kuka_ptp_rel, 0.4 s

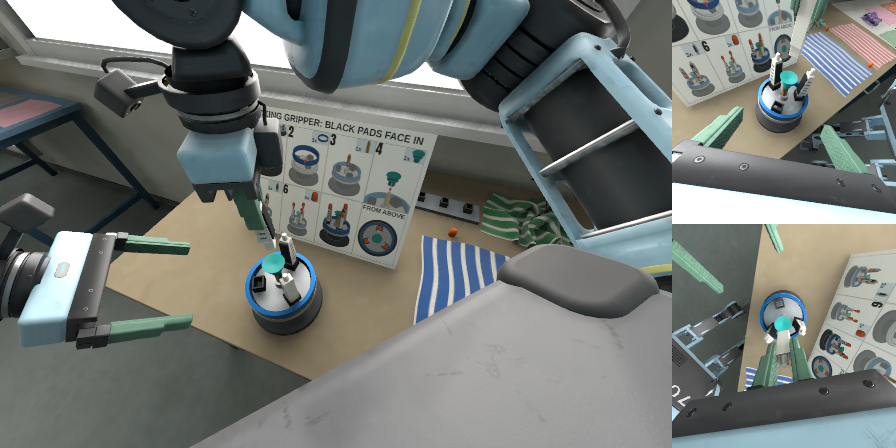R joints 137 19 -81 105 110 -97 16, 412 -21 1071, 1 4 -100, 96 -29 0, 17. L joints 120 62 -90 126 121 -46 -39, 411 107 989, -1 -78 -62, -100 2 0, 108. Torso joints 382. Base. Head -25 50. Camera 193 -32 1280, 58 -27 -77, -42 -91 0

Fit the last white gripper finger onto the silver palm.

R: PTP_REL {A1 -3.27, A2 -6.05, A3 -2.12, A4 -3.53, A5 -4.34, A6 2.86, A7 0.06}
R: GRIP(11.0)
